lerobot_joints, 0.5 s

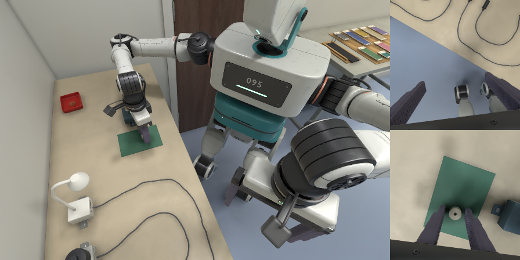R joints 64 72 -58 127 -92 100 -99, 351 -308 18, 0 0 -100, -47 -88 0, 42. L joints 121 29 -98 80 -64 102 -128, 485 151 215, 0 0 -100, 0 -100 0, 128. Torso joints 258. Base. Camera 658 76 654, -54 -29 -79, -51 86 4
{"right_j1.pos": 63.9, "right_j2.pos": 72.1, "right_j3.pos": -57.7, "right_j4.pos": 126.9, "right_j5.pos": -91.8, "right_j6.pos": 100.3, "right_j7.pos": -99.4, "right_grip.pos": 33, "left_j1.pos": 121.1, "left_j2.pos": 28.6, "left_j3.pos": -98.0, "left_j4.pos": 80.3, "left_j5.pos": -64.2, "left_j6.pos": 101.5, "left_j7.pos": -127.5, "left_grip.pos": 100, "t1.pos": 258.1, "forward.pos": 0.0, "left.pos": 0.0, "turn_left.pos": 0.0}

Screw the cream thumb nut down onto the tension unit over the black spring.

{"right_j1.pos": 64.1, "right_j2.pos": 72.0, "right_j3.pos": -57.5, "right_j4.pos": 126.9, "right_j5.pos": -91.6, "right_j6.pos": 100.6, "right_j7.pos": -99.3, "right_grip.pos": 0, "left_j1.pos": 121.1, "left_j2.pos": 28.6, "left_j3.pos": -98.0, "left_j4.pos": 80.3, "left_j5.pos": -64.2, "left_j6.pos": 101.5, "left_j7.pos": -127.5, "left_grip.pos": 100, "t1.pos": 258.1, "forward.pos": 0.0, "left.pos": 0.0, "turn_left.pos": 0.0}
